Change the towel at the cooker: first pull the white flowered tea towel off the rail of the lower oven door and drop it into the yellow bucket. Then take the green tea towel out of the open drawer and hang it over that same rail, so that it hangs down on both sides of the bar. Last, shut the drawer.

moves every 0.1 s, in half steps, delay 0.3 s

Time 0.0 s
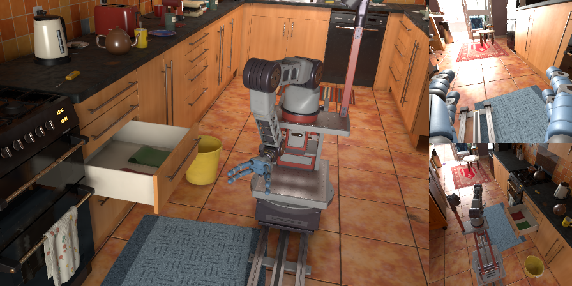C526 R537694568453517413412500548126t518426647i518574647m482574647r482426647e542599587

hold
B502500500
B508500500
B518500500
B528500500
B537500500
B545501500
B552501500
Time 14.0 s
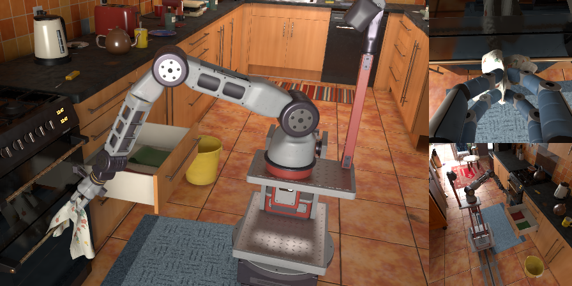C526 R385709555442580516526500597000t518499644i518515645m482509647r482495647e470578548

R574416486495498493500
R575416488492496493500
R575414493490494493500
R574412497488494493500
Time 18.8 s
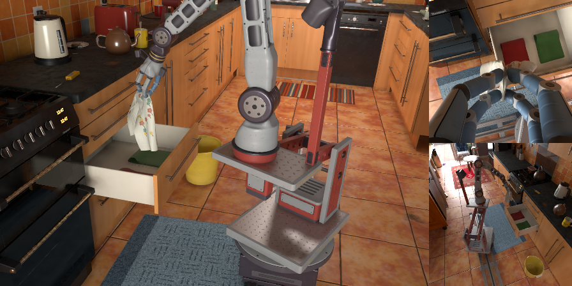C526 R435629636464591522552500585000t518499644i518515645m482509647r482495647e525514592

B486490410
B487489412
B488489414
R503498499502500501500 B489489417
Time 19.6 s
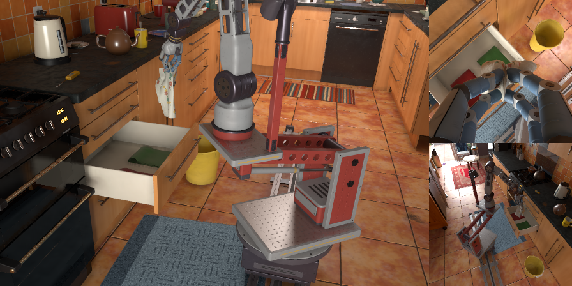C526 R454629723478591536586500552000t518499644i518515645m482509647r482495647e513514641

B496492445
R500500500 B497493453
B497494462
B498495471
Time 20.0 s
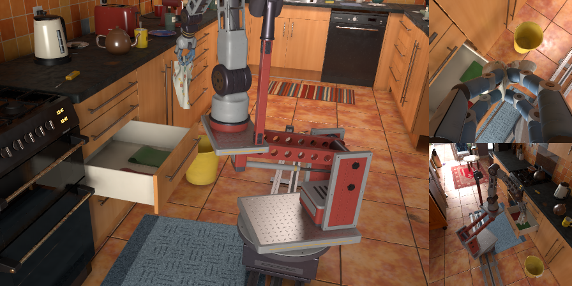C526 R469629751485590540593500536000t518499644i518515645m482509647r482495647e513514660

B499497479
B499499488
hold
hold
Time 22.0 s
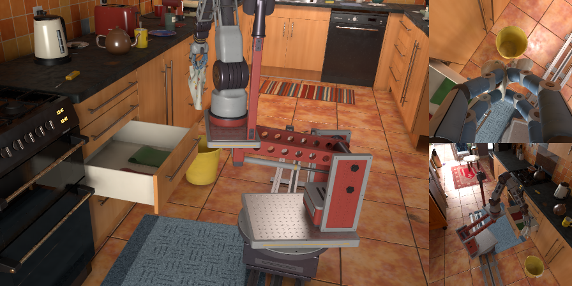C526 R482649791492593537592493537000t518499644i518515645m482509647r482495647e506525703

R514572596507486492500
R515572594507484492500
R514572596508484493500
R514572596510484494500
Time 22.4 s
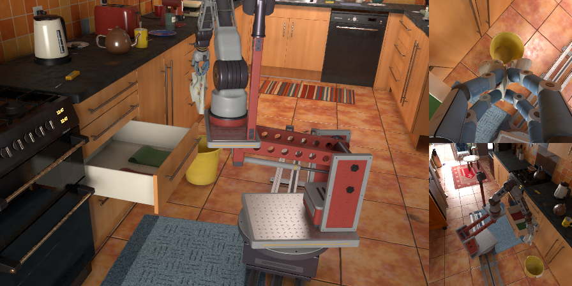C526 R485663810493592538588487546000t518499644i518515645m482509647r482495647e504537723

R514572596511484492500
R514572596511484492500
R514576592514484492500
R511580588514484492500
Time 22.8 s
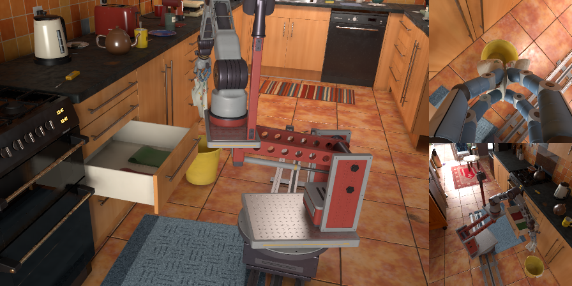C526 R488678830493590542581481555000t518499644i518515645m482509647r482495647e504553739

R512588579514484492500
R509592571511484492500
R508594557511486492500
R506590544510488494500
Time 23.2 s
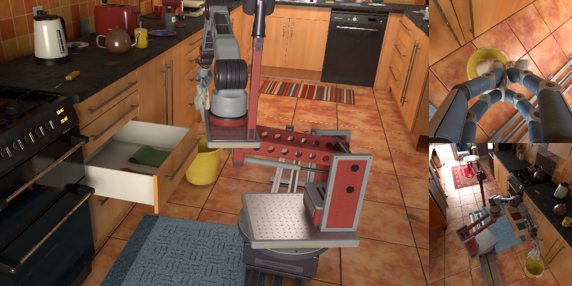C526 R490694848493587548573472562000t518499644i518515645m482509647r482495647e505572751

R503590531510490494500
R503592524507490495500
R500596516507490495500
R501596510507492495500
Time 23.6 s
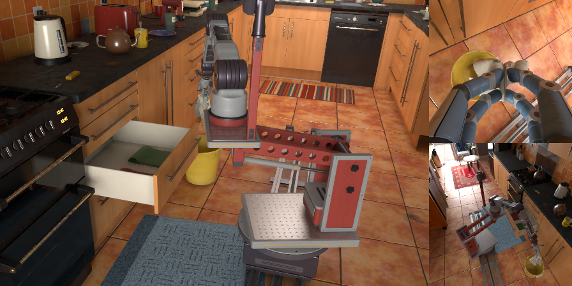C526 R491713857493584553566464566000t519499644i518515645m482509647r482495647e505592759

R499598506507492495500
R500596504507492495500
R501598503507494495500
R501594503509494496500
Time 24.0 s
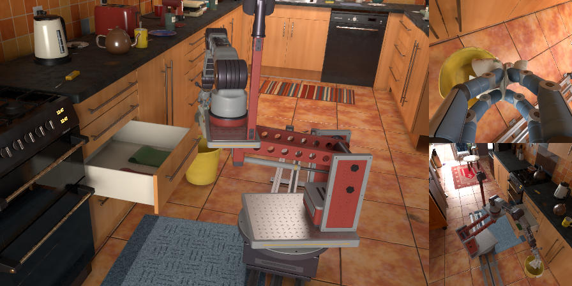C526 R491732860492582556561459568000t519499644i518515645m482509647r482495647e505610762

R499580502508494498500
R499560502506496497500
R499534502
hold
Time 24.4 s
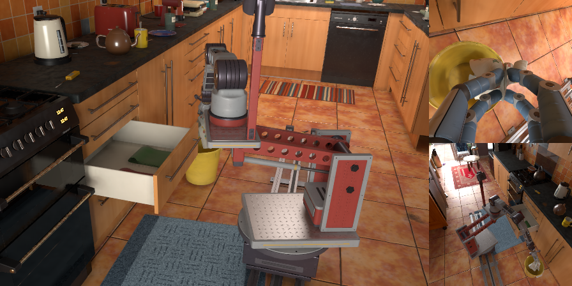C526 R491749861492580559557455569000t519499644i518515645m482509647r482495647e505624763

hold
hold
hold
hold
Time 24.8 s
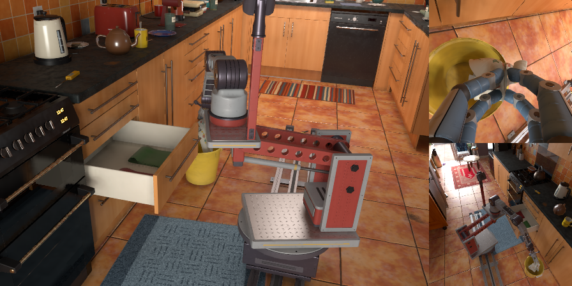C526 R491755861492579561556453569000t519499644i518515645m482509647r482495647e505633762

hold
R502498501
hold
hold
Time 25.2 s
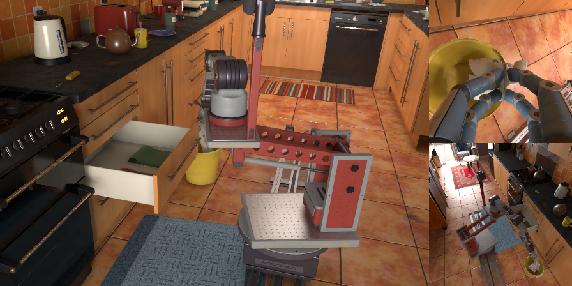C526 R491755861492579561556453569000t519499644i518515645m482509647r482495647e505633762

hold
hold
hold
hold
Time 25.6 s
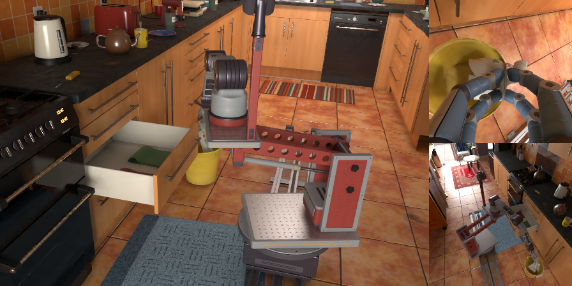C526 R491754861492579561556453568000t519499644i518515645m482509647r482495647e505633762

Rt500521486i500464479m500461473r500537472
Rt500503495i500481491m500482488r500516488
Rt500481501i500504499m500508498r500488498
Rt500474503i500514501m500519500r500478500
Rt500475503i500519503m500522501r500475501
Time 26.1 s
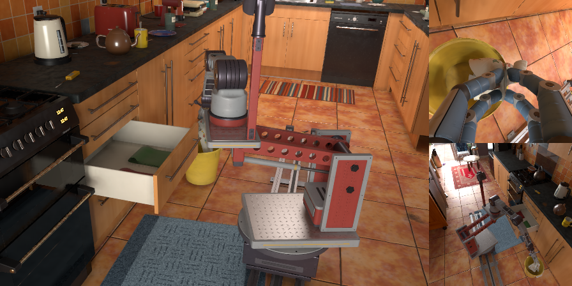C526 R491754861492579561556453568001t519498644i518514645m482509647r482494646e505633762

Rt500489501i500512502m500514501r500484501
Ri500504500m500505500r500495500
Rt500501500
Ri500499500m500499500
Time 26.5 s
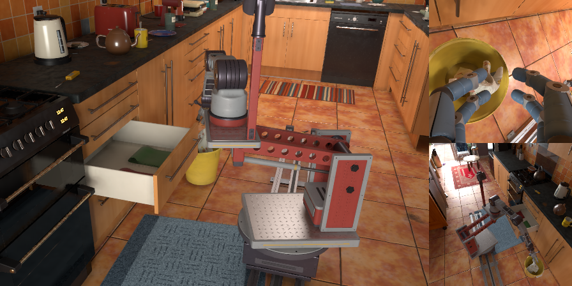C526 R491754861492579561556453568042t519471647i518528646m482528646r482472646e505633762

hold
hold
hold
hold
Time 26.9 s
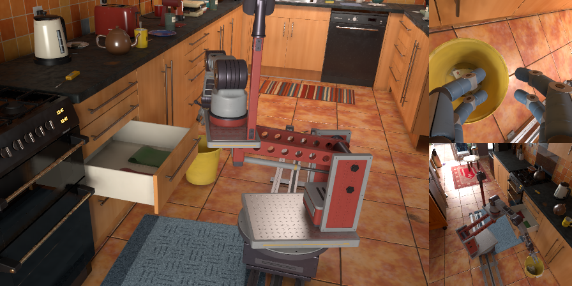C526 R491754861492579561556453568040t519472647i518528646m482528646r482471646e505633762

R498496499500498500500t500499500i500501500m500501500r500499500
R494478490497494496500t500496500i500505500m500505500r500496500
R489452478494490494500t500492500i500508500m500508500r500493500
R483424461491486491500t500490500i500511500m500510500r500490500
R477406451491482488500t500489500i500511500m500511500r500489500
R474394447493480487500t500489500i500512500m500512500r500488500
R473394444493478487500t500489500i500511500m500512500r500488500
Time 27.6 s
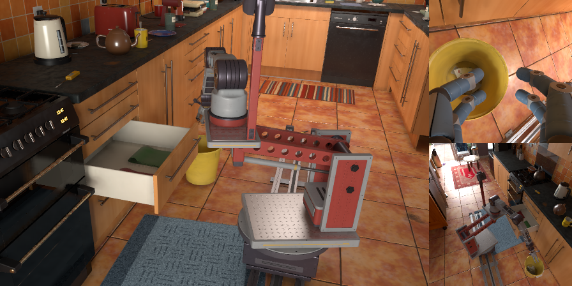C526 R490750859492580559552453571049t519467647i518532646m482532646r482468646e504627762

R473396440493476487500t500490500i500512500m500512500r500488500
R469398435493474487500t500490500i500511500m500511500r500489500
R464406428493472487500t500489500i500511500m500511500r500489500
R459416421492470486500t500488500i500511500m500511500r500489500
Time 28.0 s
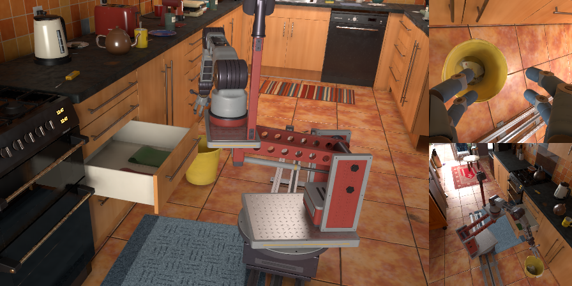C526 R485728847490584554536452580080t519452647i518547647m482548646r482452646e501595759

R455430412491468484500t500490500i500511500m500511500r500489500
R451442405491466484500t500493500i500508500m500508500r500492500
R448458399490466485500
R445470397490464485500
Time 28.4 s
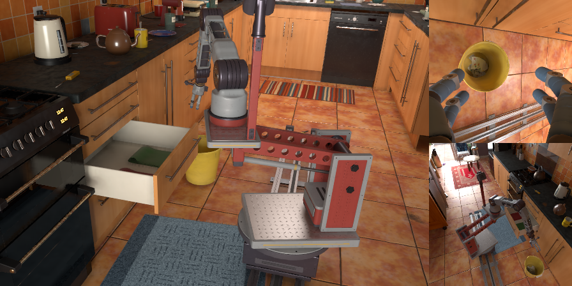C526 R478710832488587548515454587109t519437647i518562647m482562647r482438647e497574750

R444482399488464484500
R444490399488462484500
R445496400487464486500
R445498400489462487500
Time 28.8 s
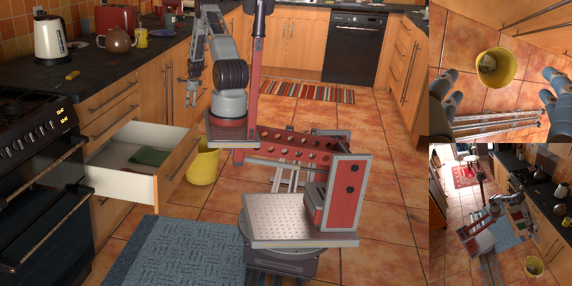C526 R469702815487590541493458590120t519432647i518568647m482568647r482432646e492564744

R446500402488462489500
R445500404490462490500
R449498406491462491500
R449498406491462491500
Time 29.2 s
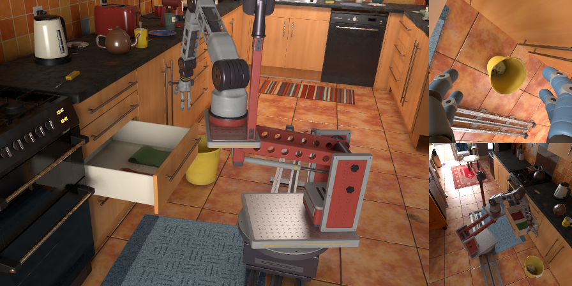C526 R459701795487594531465467588120t519432647i518568647m482568647r482432646e485557736

R450496409491462491500
R450498411491460491500
R452498412494460490500
R452500412494460490500
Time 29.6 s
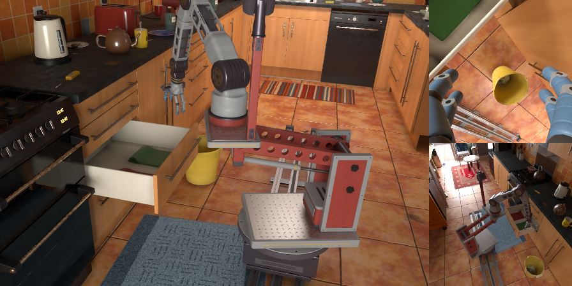C526 R448700773487597520439476575120t519432647i518568647m482568647r482432646e475553727

R448508415493460492500
R444520419491462491500
R442538427491466491500
R441550441493470492500
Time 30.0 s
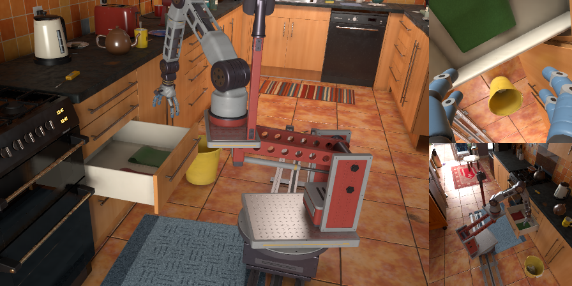C526 R438700756489599513419484556120t519432647i518568647m482568647r482432646e467551719

R445564454492478493500
R446574466492482493500
R446580473494486494500
R451578478496488495500
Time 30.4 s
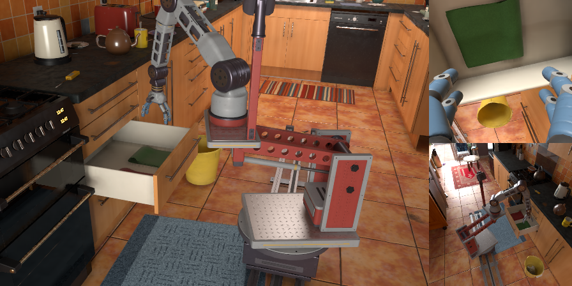C526 R427708742493600506407492537120t519432647i518568647m482568647r482432646e455559715

R458566482496492495500
R469552485496494498500
R481530492
hold
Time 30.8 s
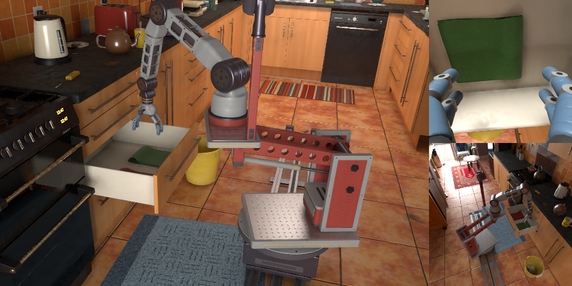C526 R417723736497600502404497528120t519432647i518568647m482568647r482432646e443573715

R498500499500500500500
hold
hold
hold
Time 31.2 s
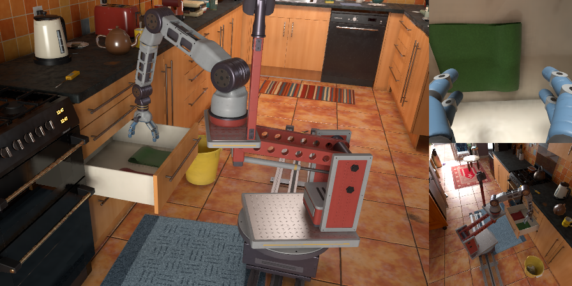C526 R414729735498600500404498526120t519432647i518568647m482568647r482432646e441577715

R501520498
R500542496
R499564493
R499568493
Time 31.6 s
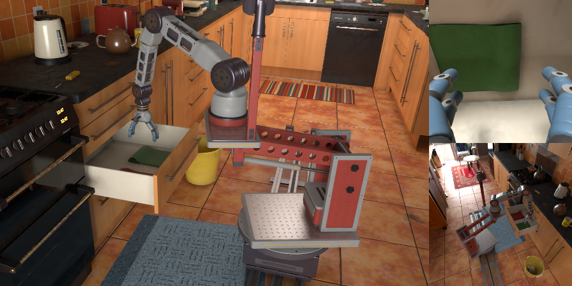C526 R414730735498600500404498526120t519432647i518568647m482568647r482432646e441578715

R499568493
R501560494
R500548496
R501536498
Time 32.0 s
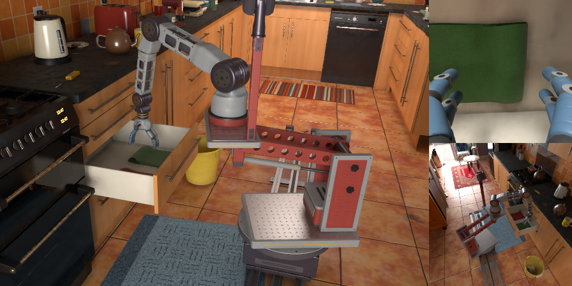C526 R414741733499600500404499526120t519432647i518568647m482568647r482432646e438586717

R500528500
R500526500
R500526500
R500524500
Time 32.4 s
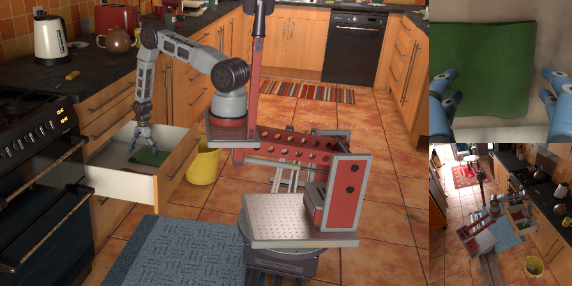C526 R414750733498600500404498526120t519432647i518568647m482568647r482432646e435595718

R501516498
R500510500
hold
Rt499501500
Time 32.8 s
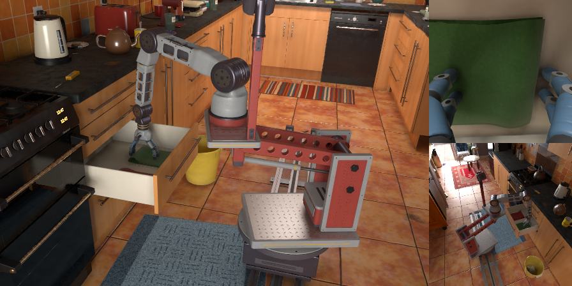C526 R414754733499600500404499526121t519431646i518568647m482568647r482431646e434600718

Rr500501501
R501504498
R501496498
R501494498t500504500i500497500m500497500r500505500
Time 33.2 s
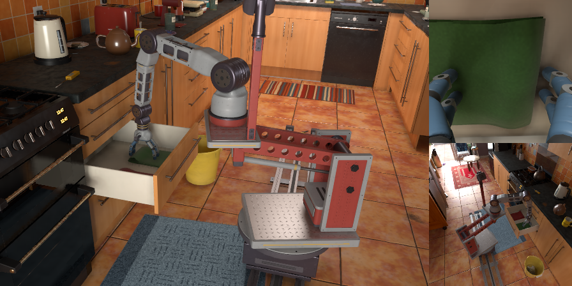C526 R414754733500600500404500526121t519431646i518568647m482568647r482431646e434601718

R500496500t500505500i500495500m500495500
Rt500504500m500495500r500504500
Rt500503500i500496500m500495500r500505500
Rt500502500i500496500m500495500r500505500
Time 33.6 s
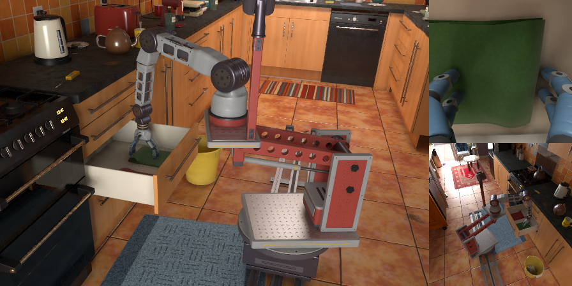C526 R414754733499600500404499526114t518435646i518565647m482565647r482436647e435600718

Rt500502500i500496500m500495500r500505500
Rt500503500i500496500m500495500r500505500
Rt500503500i500496500m500495500r500505500
Rt500503500i500495500m500495500r500505500
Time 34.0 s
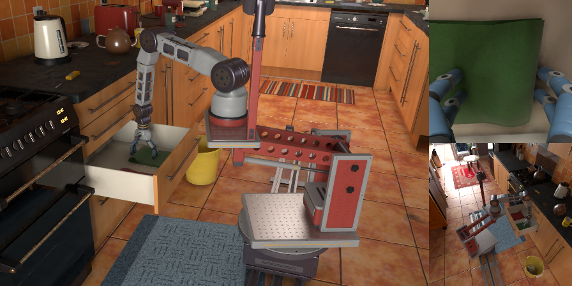C526 R414754733498600500404498526106t518439646i518561647m482560647r482440647e435599718

Rt500503500i500495500m500495500r500506500
Rt500504500i500495500m500495500r500506500
Rt500504500i500495500m500495500r500506500
Rt500504500i500495500m500495500r500506500
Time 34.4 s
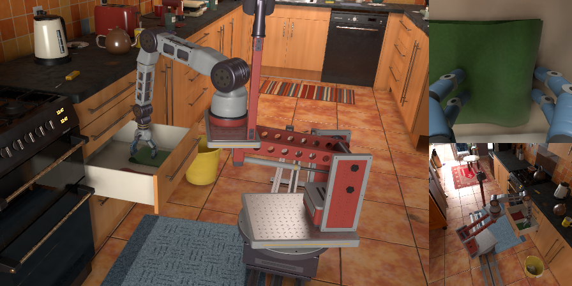C526 R414754733498600500404498526096t518443646i518555647m482553647r482446646e435599718

Rt500504500i500495500m500495500r500506500
Rt500504500i500495500m500495500r500506500
Rt500504500i500495500m500495500r500506500
Rt500504500i500495500m500495500r500505500
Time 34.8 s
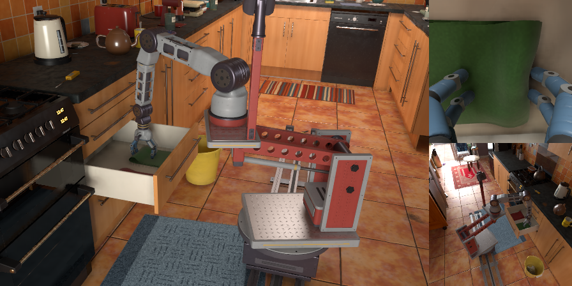C526 R414754733498600500404498526086t518448646i518550647m482547647r482453646e435599718

Rt500504500i500495500m500495500r500505500
Rt500504500i500495500m500495500r500505500
Rt500504500i500495500m500495500r500505500
Rt500505500i500495500m500495500r500505500
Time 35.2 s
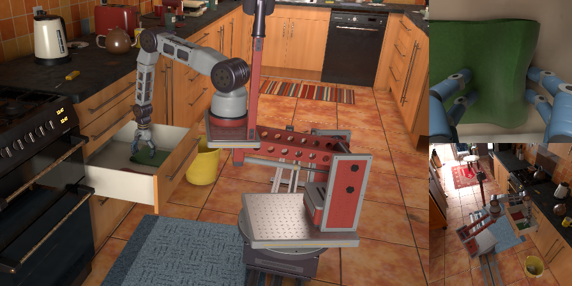C526 R414754733498600500404498526076t518453646i518544647m482542647r482458646e435599718

Rt500505500i500495500m500495500r500505500
Rt500505500i500495500m500495500r500505500
Rt500505500i500495500m500495500r500505500
Rt500505500i500495500m500495500r500505500
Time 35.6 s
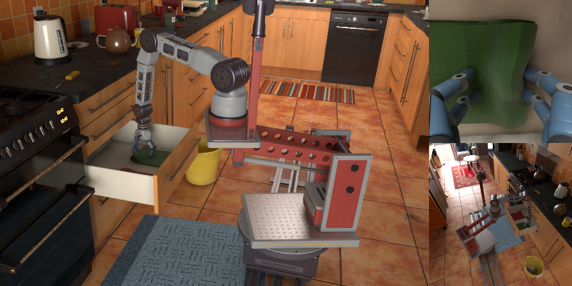C526 R414754733498600500404498526065t518459646i518540647m482537647r482463646e435599718

Rt500505500i500495500m500495500r500505500
Rt500505500i500495500m500495500r500505500
Rt500505500i500495500m500495500r500505500
Rt500505500i500495500m500494500r500505500
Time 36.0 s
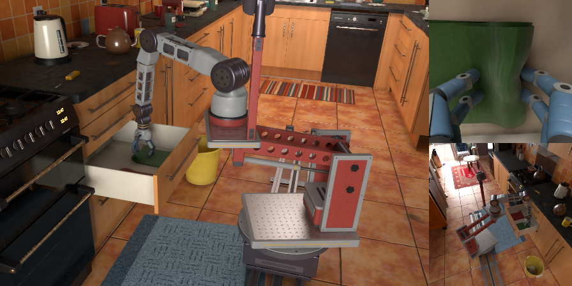C526 R414753733498600500404498526056t518464646i518536647m482535647r482465647e435599718

Rt500505500i500495500r500505500
Rt500505500i500494500m500494499r500505500
Rt500505500i500494500m500494499r500505500
Rt500505500i500494499m500494499r500506499
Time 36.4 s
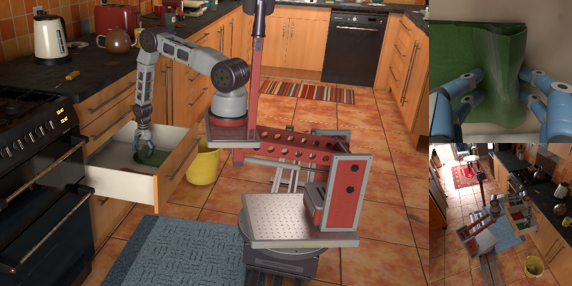C526 R414753733498600500404498526046t518470647i518532647m482532647r482469647e435599718

Rt500505500i500494500m500494500r500506500
Rt500505500i500494500r500506500
Rt500506500i500494500m500494500r500505500
Rt500506499i500493499m500493499r500506499
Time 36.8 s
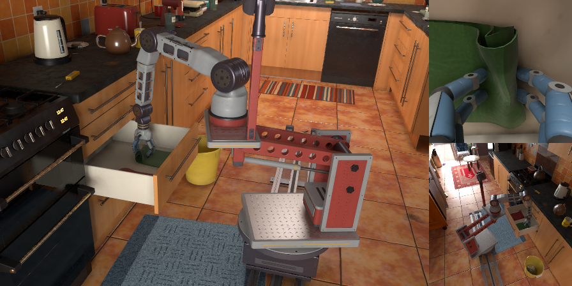C526 R414753733498600500404498526038t518475647i518529647m482529647r482472647e435599718

Rt500506499i500492499m500493499r500507499
Rt501506499m500493499
Ri500492499m500493499r500506500
Rt500505500m500493499r500506500
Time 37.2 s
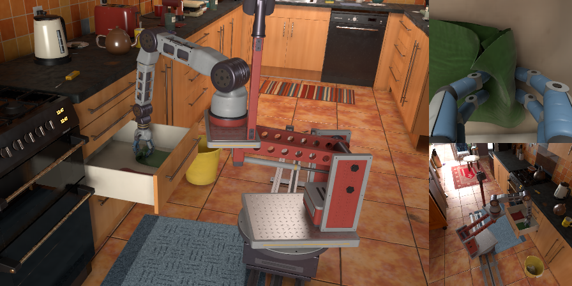C526 R414753733498600500404498526031t518480647i518526648m482526647r482475647e435599718

Rt500505500i500493499
Rt500506500i500493499m500493499r500507499
Rt500506499i500493499r500508499
Rt500507499i500493499
Rt500506499i500493499m500497499r500507499
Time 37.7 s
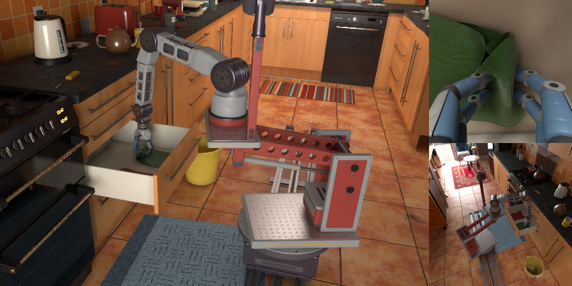C526 R414753733498600500404498526021t518484647i518522647m482523647r482478648e435599718

Rt501506499m500498499r500502499
Rt501506499i500494499
Ri500494500m500499500
Rt500506497i500490497m500491497r500510497
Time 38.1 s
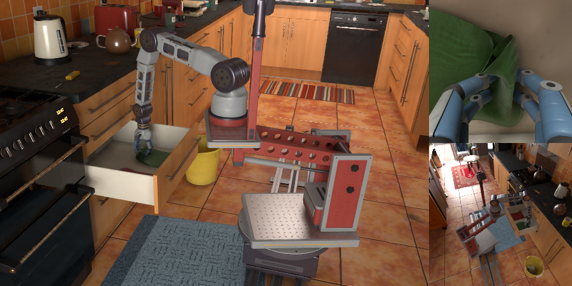C526 R414753732498600500404498526011t518490647i518517647m482522647r482482647e435599718

Rt500517490i500473487m500473489r500527488
Rt500527483i500461475m500460478r500539477
Rt500528481i500461473m500465478r500535476
Rm500468480r500532478
Ri500462474
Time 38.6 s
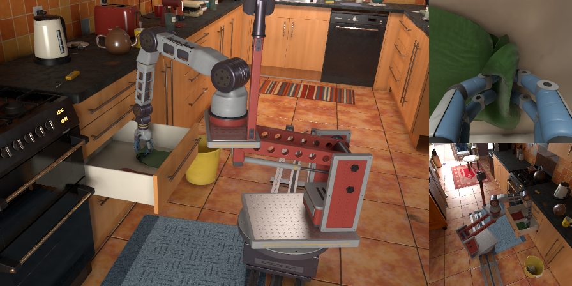C526 R414753732498600500404498526002t518494645i518511645m482510643r482493643e435599718

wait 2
R503476499
R504450500
R504426500
R505424498
R506420497
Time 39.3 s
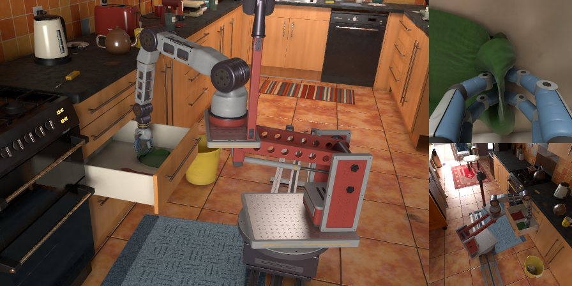C526 R414749732498600500404498526001t518495645i518511645m482510643r482493643e436595718

R510420494499498497500
R510418490499494497500
R510416485501490498500
R513408475501484498500
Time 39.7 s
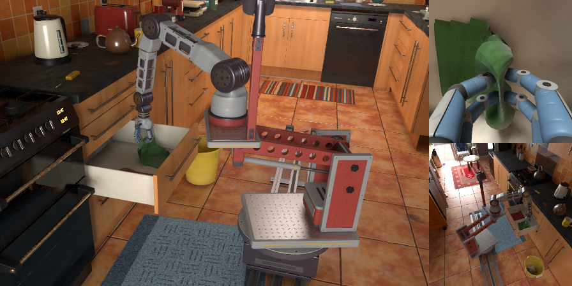C526 R416733732498600500403498526001t518495645i518511645m482510643r482493643e440580715

R518398467502476496500
R520394459505470496500
R520396454506468497500
R520398451506466497500
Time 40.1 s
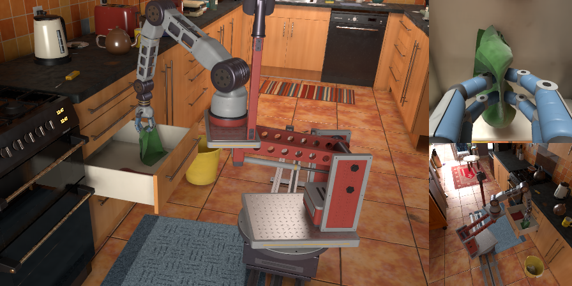C526 R419715727500600501401500515001t518495645i518511645m482510643r482493643e445563709

R521398450506466497500
R522398451508464498500
R522398451509464500500
R521400452511464501500
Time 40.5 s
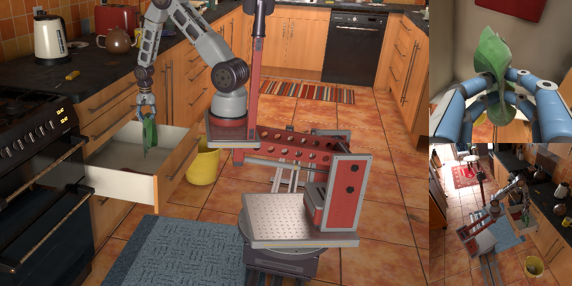C526 R423694718501600506400501492001t518495645i518511645m482510643r482493643e455545695

R520406454512466502500
R517424464511472501500
R513444473508480502500
R505472487
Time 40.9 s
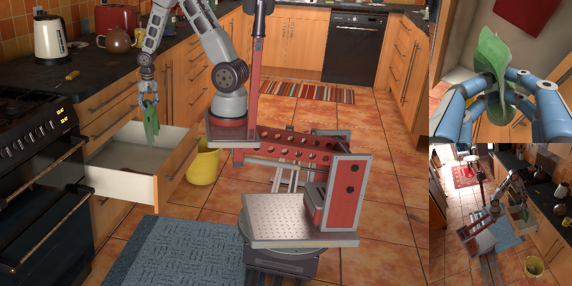C526 R427674709497599514405502468001t518495645i518511645m482510643r482493643e469529681

R503488495
hold
R500500500
hold
